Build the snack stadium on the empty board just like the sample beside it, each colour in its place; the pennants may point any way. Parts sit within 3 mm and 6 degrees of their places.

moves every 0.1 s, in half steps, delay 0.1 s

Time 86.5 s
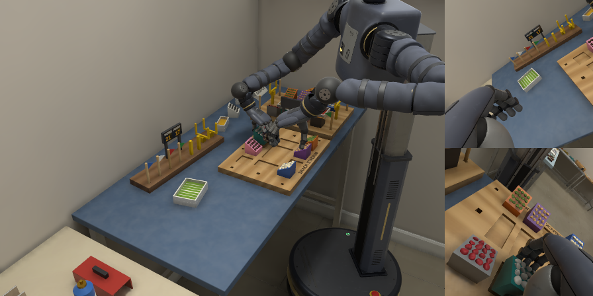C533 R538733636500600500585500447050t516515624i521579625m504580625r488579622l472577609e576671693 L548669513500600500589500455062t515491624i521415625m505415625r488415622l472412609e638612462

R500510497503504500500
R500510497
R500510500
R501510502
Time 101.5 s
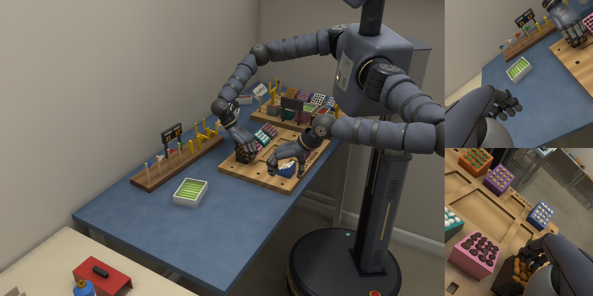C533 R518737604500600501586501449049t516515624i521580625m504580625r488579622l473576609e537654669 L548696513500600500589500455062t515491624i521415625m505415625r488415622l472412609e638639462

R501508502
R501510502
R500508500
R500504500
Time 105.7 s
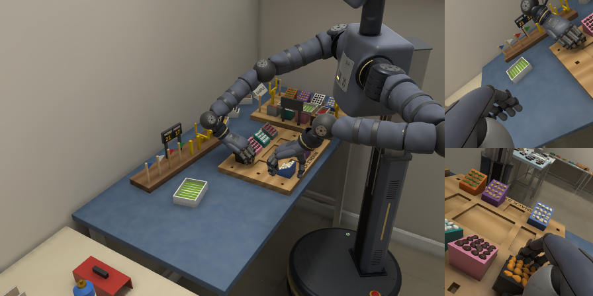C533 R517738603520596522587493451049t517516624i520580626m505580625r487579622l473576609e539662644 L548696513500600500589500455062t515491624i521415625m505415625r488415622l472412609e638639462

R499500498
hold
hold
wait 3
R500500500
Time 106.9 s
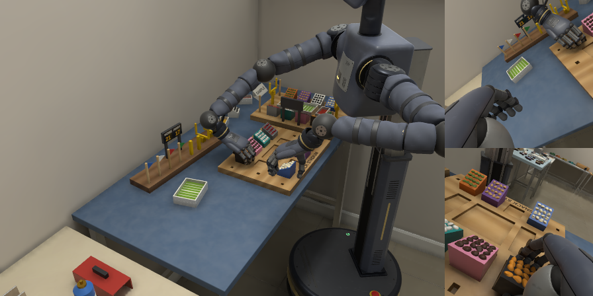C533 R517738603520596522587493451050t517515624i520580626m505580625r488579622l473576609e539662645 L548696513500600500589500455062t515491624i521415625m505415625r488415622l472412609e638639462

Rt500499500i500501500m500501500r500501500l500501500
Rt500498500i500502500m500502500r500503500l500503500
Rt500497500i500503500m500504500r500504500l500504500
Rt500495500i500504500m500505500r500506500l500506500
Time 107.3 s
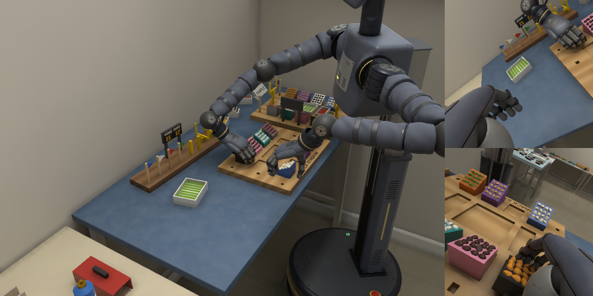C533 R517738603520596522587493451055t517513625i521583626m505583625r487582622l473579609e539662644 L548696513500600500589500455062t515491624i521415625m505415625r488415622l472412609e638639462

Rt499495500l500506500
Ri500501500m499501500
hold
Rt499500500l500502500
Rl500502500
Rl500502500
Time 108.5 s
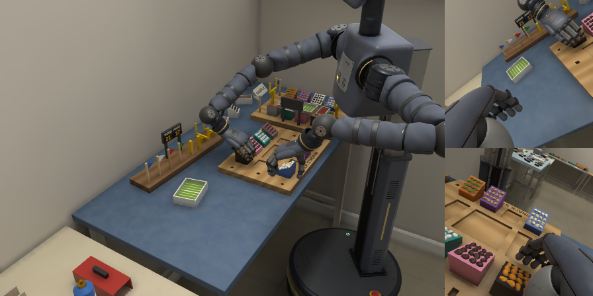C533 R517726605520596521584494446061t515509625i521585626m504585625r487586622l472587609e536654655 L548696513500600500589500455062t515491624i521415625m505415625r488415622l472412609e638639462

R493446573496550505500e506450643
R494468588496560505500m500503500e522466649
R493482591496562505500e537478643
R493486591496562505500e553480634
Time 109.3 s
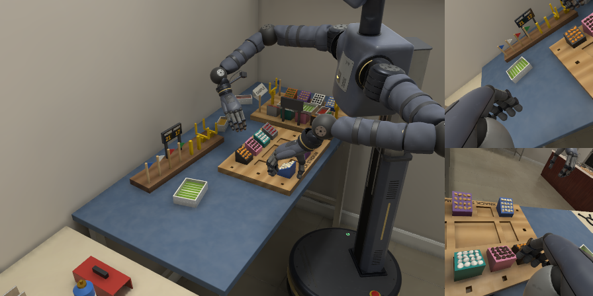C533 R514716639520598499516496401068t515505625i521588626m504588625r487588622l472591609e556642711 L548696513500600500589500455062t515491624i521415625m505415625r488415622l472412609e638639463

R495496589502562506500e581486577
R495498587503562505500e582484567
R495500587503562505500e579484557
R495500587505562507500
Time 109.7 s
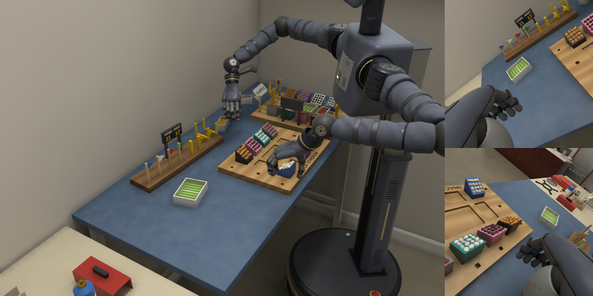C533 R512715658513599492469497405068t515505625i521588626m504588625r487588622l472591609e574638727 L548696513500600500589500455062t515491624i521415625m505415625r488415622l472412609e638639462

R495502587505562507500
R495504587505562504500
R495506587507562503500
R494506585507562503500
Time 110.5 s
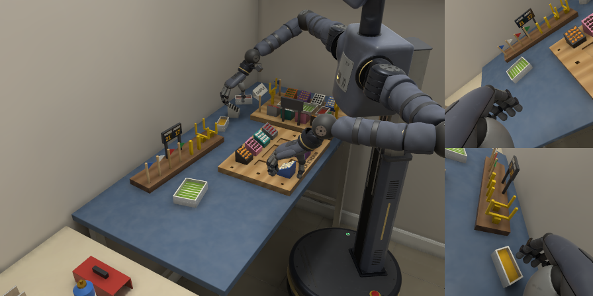C533 R509718696500600495405499470068t515505625i521588626m504588625r487588622l472591609e599637737 L548696513500600500589500455062t515491624i521415625m505415625r488415622l472412609e638639462

R492520579507558500500
R493524566506550498500
R496530550504538499500
R497532534504526499500
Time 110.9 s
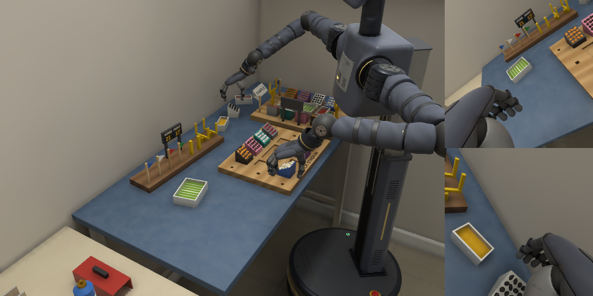C533 R508723712500600499400500509068t515505625i521588626m504588625r487588622l472591609e599638737 L548696513500600500589500455062t515491624i521415625m505415625r488415622l472412609e638639463

R499520516502514499500
R499506506
hold
hold
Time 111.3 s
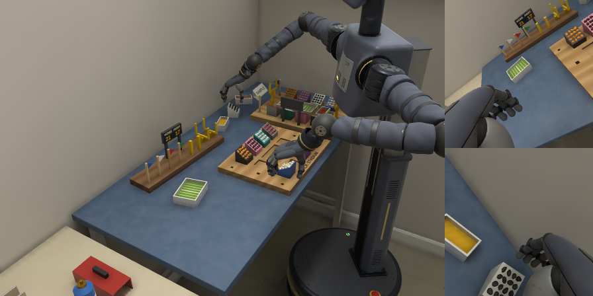C533 R508726715500600500402500518068t515505625i521588626m504588625r487588622l472591609e598639737 L548696513500600500589500455062t515491624i521415625m505415625r488415622l472412609e638639463

R502516499502498499500
R503532500502496499500
R503544500
R502550499
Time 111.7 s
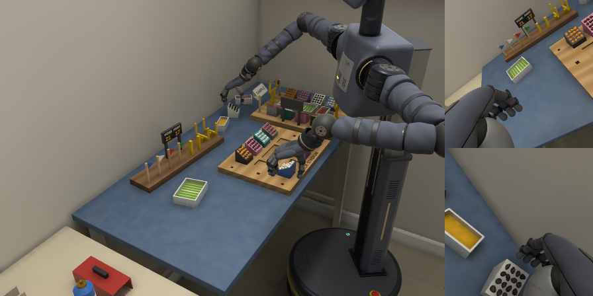C533 R508734715501600500401500517068t515505625i521588626m504588625r487588622l472591609e595640736 L548696513500600500589500455062t515491624i521415625m505415625r488415622l472412609e638639463

R500546500
R500540500t500504500i500498500m500496500r500497500l500495501
R500530500t500511500i500490500m500488500r500489500l500486501
R500520500t500511500m500488500r500489500
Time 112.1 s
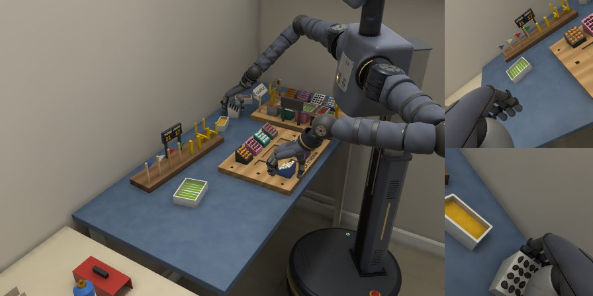C533 R508741715501600500401501517061t515509625i521585626m504584625r487585622l472585610e591643734 L548696513500600500589500455062t515491624i521415625m505415625r488415622l472412609e638639463

R500510500t500511500i500490500m500494500r500490500l500495500
Rt500498500m500501500l500498499
Rt500503499i500498499m500499499r500499499l500498500
Rt500509499i500496499m500497500r500498499
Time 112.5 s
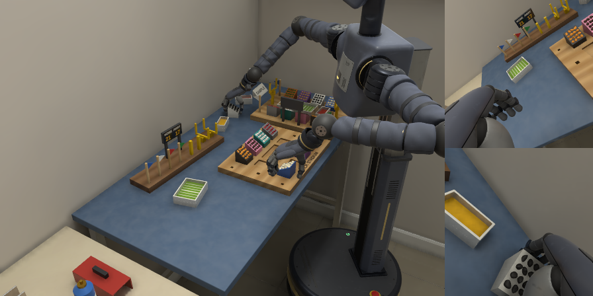C533 R508743715500600500401500517052t515511625i521578626m504579625r487577622l472577609e590643734 L548696513500600500589500455062t515491624i521415625m505415625r488415622l472412609e638639463

Rt501517498i500495499m500496499
Rt500515498r500499500
R500494500t500516498i500492499m500495499l500498500
R498464501i500491499m500494499
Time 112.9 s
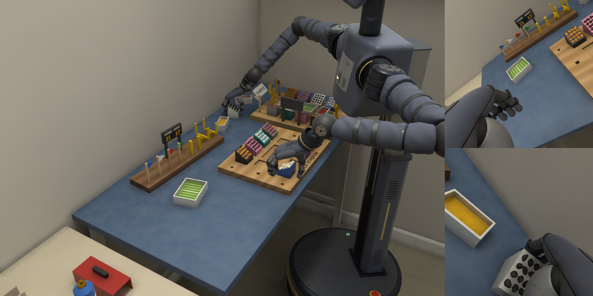C533 R509742715501600500401501517048t516515624i521578625m504578625r487578622l472575610e590643734 L548696513500600500589500455062t515491624i521415625m505415625r488415622l472412609e638639462

R499432498t500514498
R507410485498492501500
R517404468500480500500
R528426443500462500500
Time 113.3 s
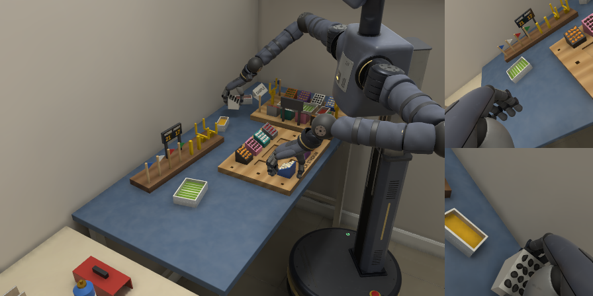C533 R511723711500600501400500506048t516514624i521578625m504577625r487578622l472574610e600639737 L548696513500600500589500455062t515491624i521415625m505415625r488415622l472412609e638639462

R539456421500448500500
R544476410500440500500
R543482408500438500500
R545486407499440498500
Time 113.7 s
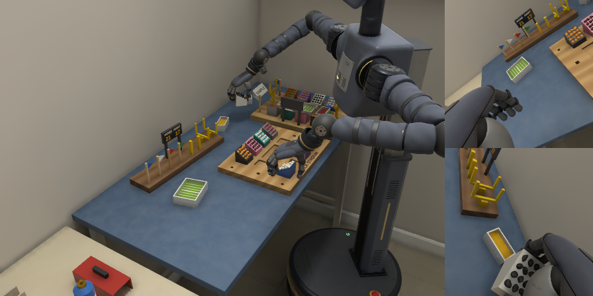C533 R519717694500600501405500468048t516514624i521578625m504577625r487578622l472574610e606638738 L548696513500600500589500455062t515491624i521415625m505415625r488415622l472412609e638639462

R546490409499440498500
R546492409500438500500
R545494407500438500500
R545496407499440498500e458492493 Le499500498
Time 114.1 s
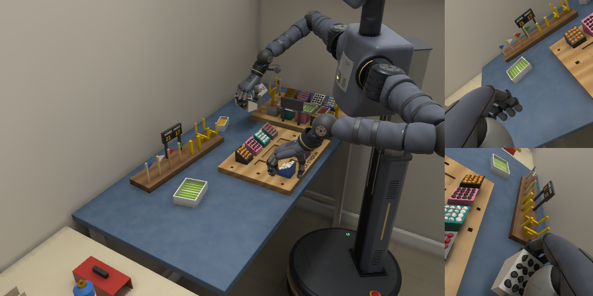C533 R530715671500600501434500425048t516514624i521578625m504577625r487578622l472574610e603638738 L548696513500600500589500455062t515491624i521415625m505415625r488415622l472412609e638639462

R545498407499440498500e446492489
R546498409500440500500e438494485
R546500409500440500500e430494481
R546500409499440498500e422494472
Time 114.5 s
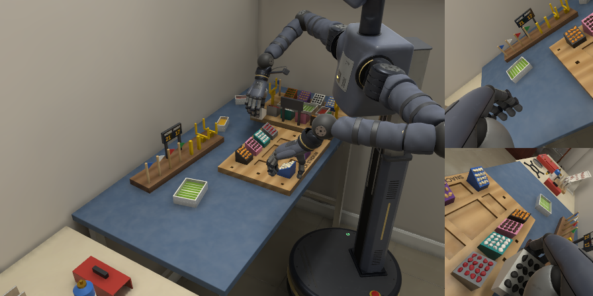C533 R540715651500600501474501403048t516514624i521578625m504577625r487578622l472574610e590637734 L548696513500600500589500455062t515491624i521415625m505415625r488415622l472412609e638640463

R546502409499440498500e413496464
R546504409499440498500e408500453
R545504407498440501500e408504443
R545506407498440501500e403508429
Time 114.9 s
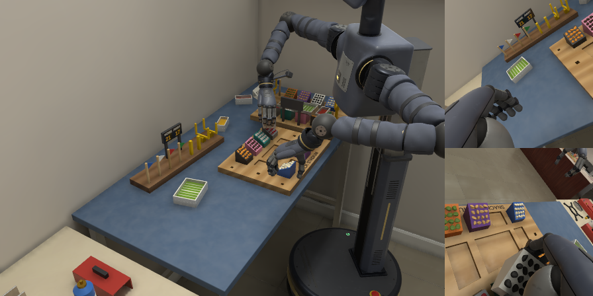C533 R549716633499600500514500401048t516514624i521578625m504577625r487578622l472574610e570637724 L548696513500600500589500455062t515491624i521415625m505415625r488415622l472412609e638640463

R546508409499440498500e403508419
R546510409499440498500
R544512410500440500500
R546516409500442500500
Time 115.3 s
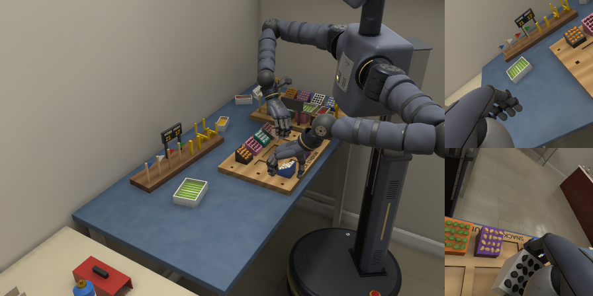C533 R560719611500600501562501421048t516514624i521578625m504577625r487578622l472574610e549640703 L548696513500600500589500455062t515491624i521415625m505415625r488415622l472412609e638640463

R544522410500444500500e435532377
R538534422500450500500e451534383
R532546438499458498500e471544403
R519554467497476500500e488540442
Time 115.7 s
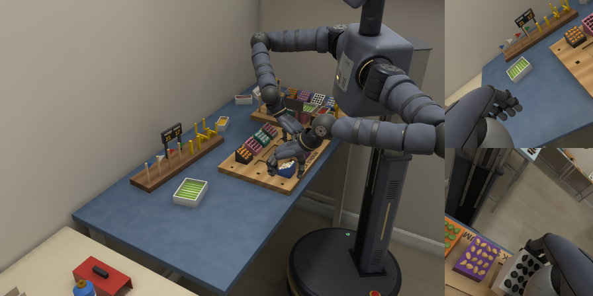C533 R567726596500600501584500445048t516514624i521578625m504577625r487578622l472574610e538648678 L548696513500600500589500455062t515491624i521415625m505415625r488415622l472412609e638640463

R506552491e501534480
R500532503
hold
hold
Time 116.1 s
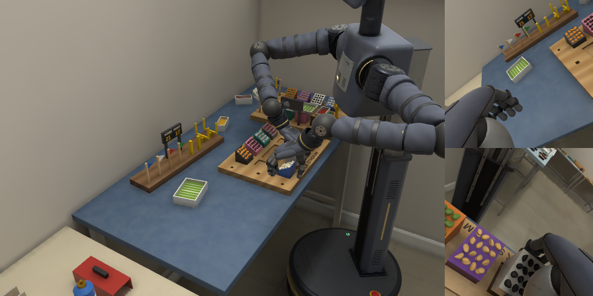C533 R568733595500600500585500448048t516514624i521578625m504577625r487578622l472574610e538653676 L548696513500600500589500455062t515491624i521415625m505415625r488415622l472412609e638640463

hold
R500500500
R501504502
R501508502501498502500
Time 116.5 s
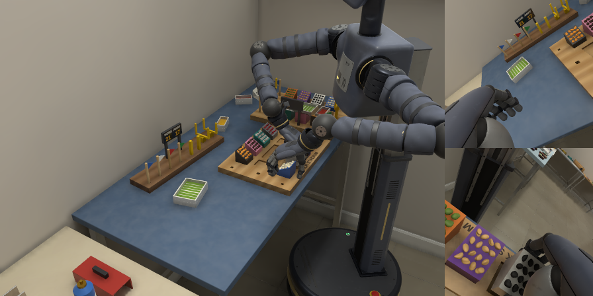C533 R568733594500600500585500448048t516514624i521578625m504577625r487578622l472574610e538653676 L548696513500600500589500455062t515491624i521415625m505415625r488415622l472412609e638640463

R500508500t499514498i500492499m501494499
R502508499
R502510499
R500510500
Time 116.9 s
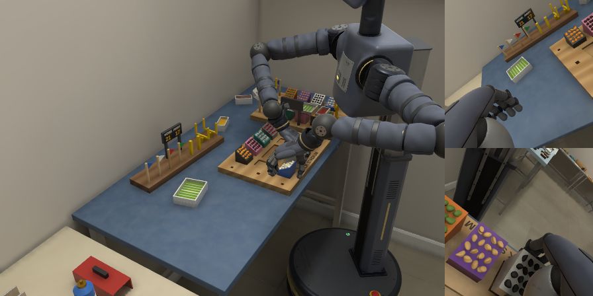C533 R568736594499600500586501449048t515514624i521577625m504577625r487578622l472574610e538654675 L548696513500600500589500455062t515491624i521415625m505415625r488415622l472412609e638640463

R501508502
R501508502
R500510500
R500510500
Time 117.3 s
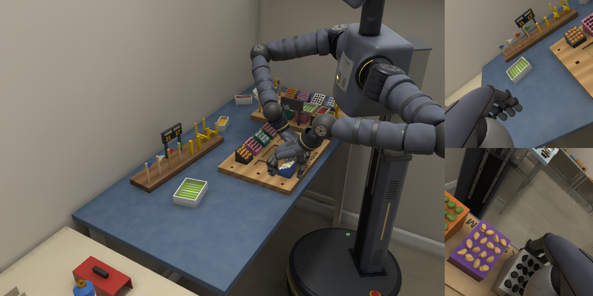C533 R568738594499600500586501449048t515514624i521577625m504577625r487578622l472574610e539656674 L548696513500600500589500455062t515491624i521415625m505415625r488415622l472412609e638640463

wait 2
Rt500511499i500494499m500496499
Rt500504500i500498500m500499500r500499500
Rt500499500i500501500m500501500r500501500l500501500
Rt500498500i500502500m500502500r500503500l500503500
Rt500497500i500503500m500503500r500504500l500504500
Rt500496500i500504500m500504500r500505500l500505500
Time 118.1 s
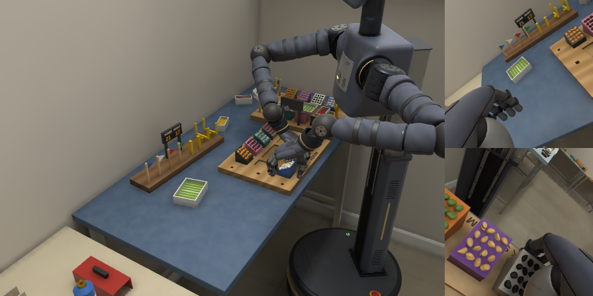C533 R568738594499600500586501449053t515511624i521580625m504580625r487580622l472577610e539656674 L548696513500600500589500455062t515491624i521415625m505415625r488415622l472412609e638640463

Rt500496500i500505500m500505500r500505500l500510500
Rt500498500r500504500
hold
Rm500501500l501502500
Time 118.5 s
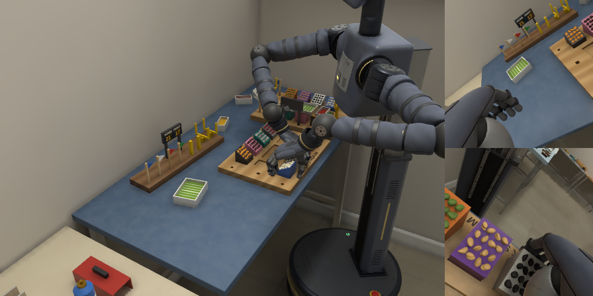C533 R568738594499600500586501449061t515508624i521584625m504584625r487585622l472586610e539656674 L548696513500600500589500455062t515491624i521415625m505415625r488415622l472412609e638640463

hold
hold
R500464500l500500499
R498428504500502500500l499501499e493452515
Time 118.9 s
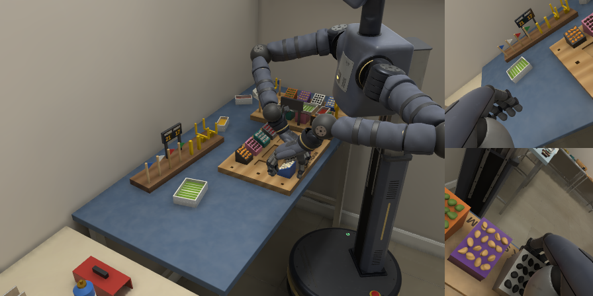C533 R568733595499600500586501449061t515508624i521584625m504585625r487585622l473587610e539654675 L548696513500600500589500455062t515491624i521415625m505415625r488415622l472412609e638640463

R493414522500516500500l500500499e501436546
R488418545500532500500t500501500r500499500l500499500e517436579
R480438568500548500500t500506500i500497500m500499500e536444607
R476460581500560500500t500501500i500499500m499500500
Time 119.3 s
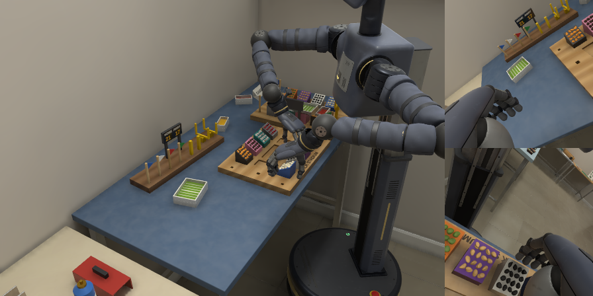C533 R565718606499600501568501427058t515511624i521583625m504584625r487585622l473586609e542641691 L548696513500600500589500455062t515491624i521415625m505415625r488415622l472412609e638639463

R477472585500564500500t500505500i500497500m500498500
R475478586500562500500t500499500i500501500m500499500
R475482586502562499500
R475484586502564499500i500501500e605482597
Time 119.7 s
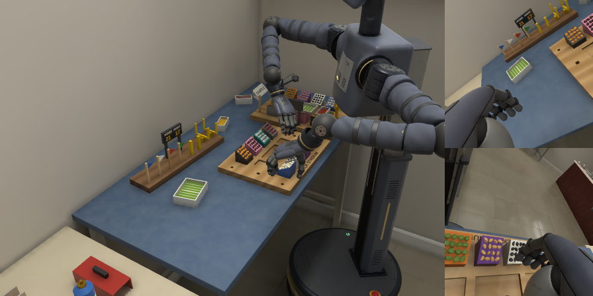C533 R560713622499600501532501405057t515512624i521583625m504583625r487584622l473586609e561635717 L548696513500600500589500455062t515491624i521415625m505415625r488415622l472412609e638640463

R475486586500564500500e613490584
R474488585500564500500
R475490586500564500500
R475492586500564500500
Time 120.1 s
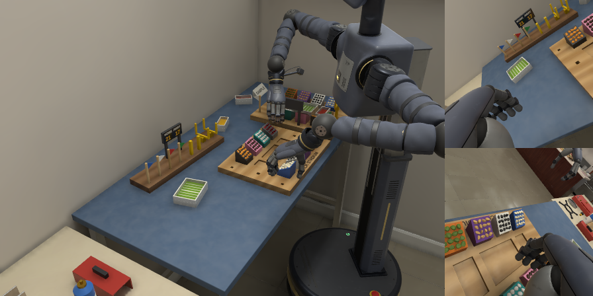C533 R554710641500600500483500402058t515511624i521583625m504583625r487584622l473586609e587635733 L548696513500600500589500455062t515491624i521415625m505415625r488415622l472412609e638640463

R474492585502564499500
R472492586502564499500
R474494587503562500500
R475496586503562500500
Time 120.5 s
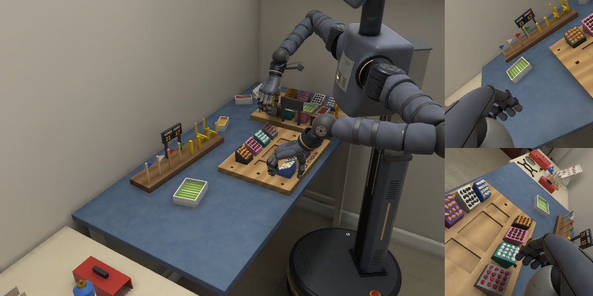C533 R548709663500600501434501425058t515511624i521583625m504583625r487584622l473586609e612639739 L548696513500600500589500455062t515491624i521415625m505415625r488415622l472412609e638640463

R474494585500564500500
R475496586500564500500
R475498586501564502500
R474498585500564500500
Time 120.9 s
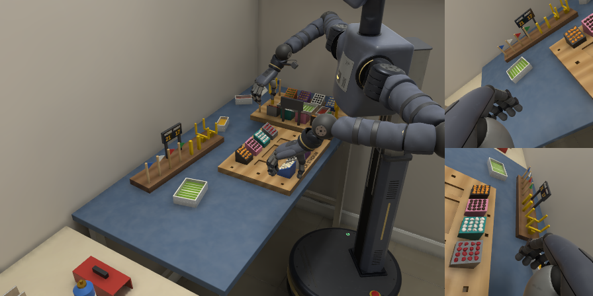C533 R543708679500600500409500459058t515511624i521583625m504583625r487584622l473586609e626640738 L548696513500600500589500455062t515491624i521415625m505415625r488415622l472412609e638640463

R474498585500564500500
R474500585502564499500e516512498
R472500586502564499500e504516499
R474502585501564502500
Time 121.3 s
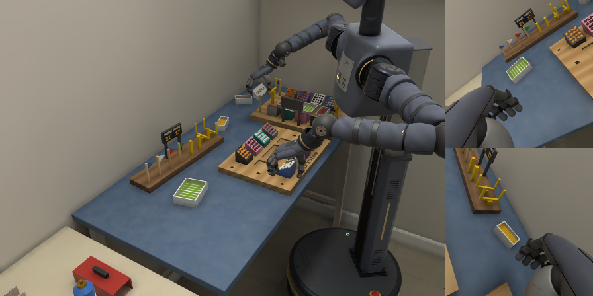C533 R538708698501600500400501507058t515511624i521583625m504583625r487584622l473586609e630643737 L548696513500600500589500455062t515491624i521415625m505415625r488415622l472412609e638640463

R475504586501564502500
R474502585500564500500
R474504585500564500500
R474506585502564499500
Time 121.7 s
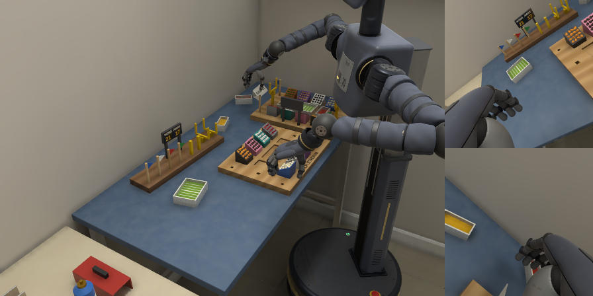C533 R532708717500600499415500553058t515511624i521583625m504583625r487584622l473586609e625642738 L548696513500600500589500455062t515491624i521415625m505415625r488415622l472412609e638640463

R474508585502564499500
R474510585500564500500
R474512585500564500500
R474516585503564500500
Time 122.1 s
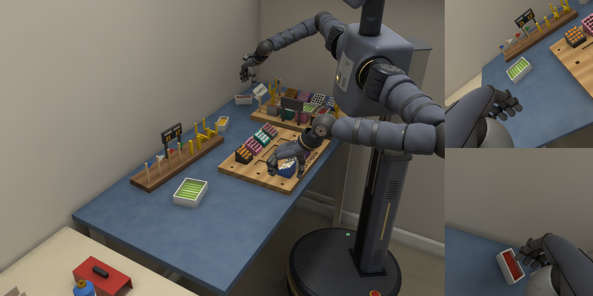C533 R526711736500600499451501587058t515511624i521583625m504583625r487584622l473586609e613639739 L548696513500600500589500455062t515491624i521415625m505415625r488415622l472412609e638640463

R474524585503564500500
R478536579502560499500
R483558556500542500500
R491580529500522500500
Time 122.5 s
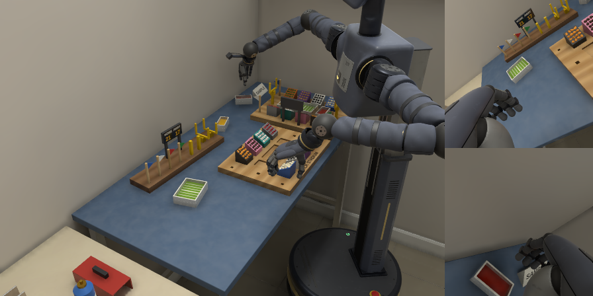C533 R521719752500600500491500600058t515511624i521583625m504583625r487584622l473586609e597637736 L548696513500600500589500455062t515491624i521415625m505415625r488415622l472412609e638640463

R497578510
R501562502
R502534499
hold
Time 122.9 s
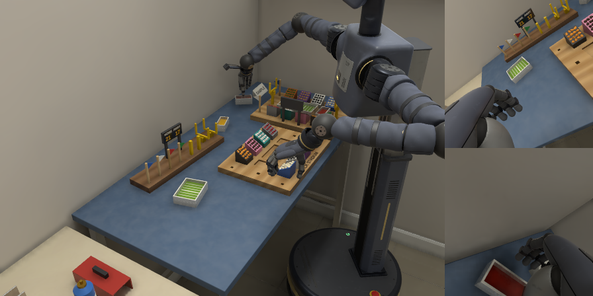C533 R521733754500600500494500600058t515511624i521583625m504583625r487584622l473586609e590639734 L548696513500600500589500455062t515491624i521415625m505415625r488415622l472412609e638640463

hold
hold
hold
R500512500500504500500
R502526499500506500500
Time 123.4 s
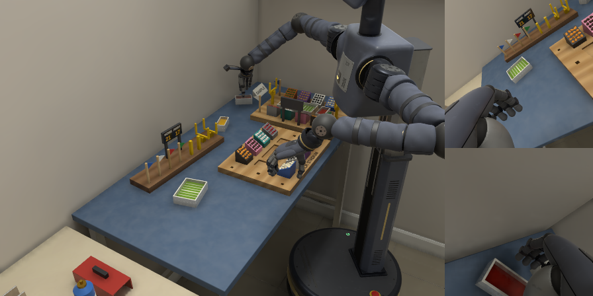C533 R521734753500600500495500600058t515511624i521583625m504583625r487584622l473586609e589640734 L548696513500600500589500455062t515491624i521415625m505415625r488415622l472412609e638640463

R502532499
R500530500501502502500t500504500i500496500m500496500r500496500l500496500e488516494
R500524500t500512500i500488500m500488500r500488500l500488500e492516496
R501518502i500488500m500488500r500488500l500488500e492508496
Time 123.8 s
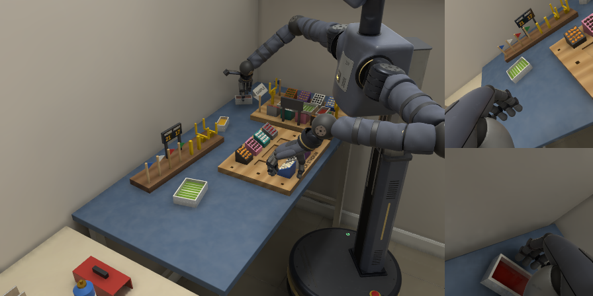C533 R521740753500600500497500600050t515514624i521579625m504579625r487580622l473581609e586643733 L548696513500600500589500455062t515491624i521415625m505415625r488415622l472412609e638639463

R500508500t500503500i500496500m500496500r500494500l500495500e497508500
Rt500503499m500502499r500497500l500498500e500502500 Le499498498
R502502499t501509498i500498499m500501499r500499500
Rt501514497i500495499m500499499
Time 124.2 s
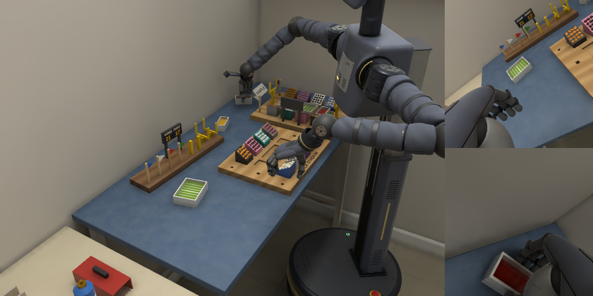C533 R521741753499600500497500600041t516519624i521575625m504576625r487574622l472574609e586643732 L548696513500600500589500455062t515491624i521415625m505415625r488415622l472412609e638639462

Rt500512498r501497499
R500500500t500513498i500492499m500495500l500498500
R500494500i500491499l500497500
R500466500
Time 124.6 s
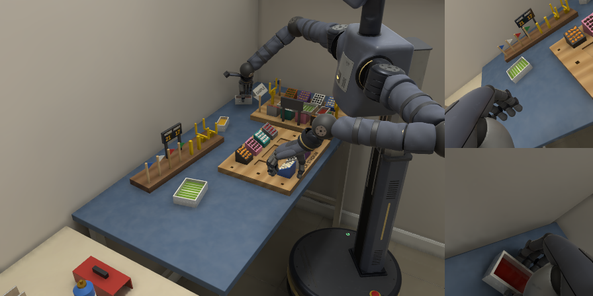C533 R521740753500600500497500600040t516520624i521574625m504574625r488574621l472572609e586643732 L548696513500600500589500455062t515491624i521415625m505415625r488415622l472412609e638639462

R498430501
R500398500r500498500
R503384493500498500500i500493499
R505394469499486498500
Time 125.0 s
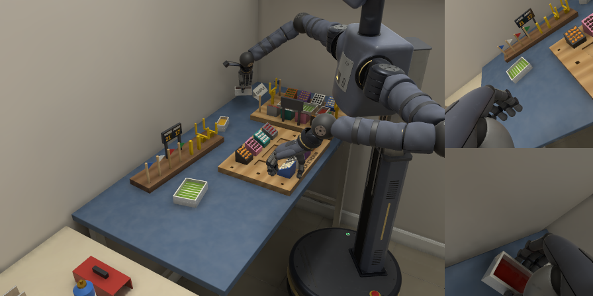C533 R521721753499600500497500600040t516519624i521574625m504574625r488574622l472571609e596639736 L548696513500600500589500455062t515491624i521415625m505415625r488415622l472412609e638639462

R506414439499472498500
R510444410500460500500
R511470391500450500500
R513484383500446500500
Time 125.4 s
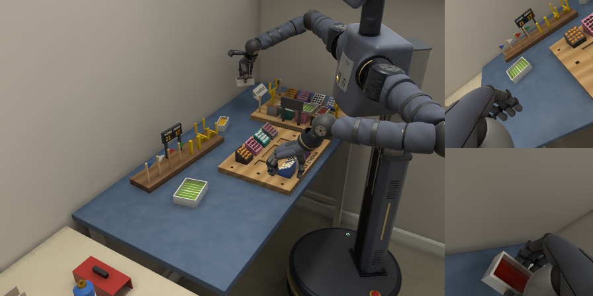C533 R523708735500600500468500595040t516520624i521574626m504574625r488574622l472571609e605638738 L548696513500600500589500455062t515491624i521415625m505415625r488415622l472412609e638639462

R513490380500446500500
R513496383499446498500
R513498383499446498500
R513500383500448500500
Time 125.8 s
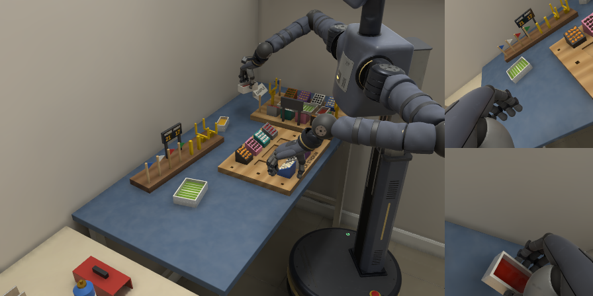C533 R527707706500600501429499571040t516520624i521574626m504574625r488574622l472571609e606638738 L548696513500600500589500455062t515491624i521415625m505415625r488415622l472412609e638639462

R513502383499448498500
R513504383497446500500e462498495
R513504383498446501500e453496492
R515506382498446501500e444496486
